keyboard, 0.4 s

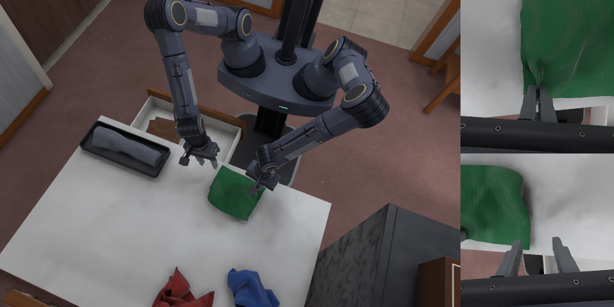R -30 1063 525, 24 97 -10, -90 26 36, 44. L 157 1108 459, -1 100 0, -83 0 56, 3. Base. Camera 1940, 4 88 47, 100 -5 0

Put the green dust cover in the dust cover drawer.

L> a8 r24 x3
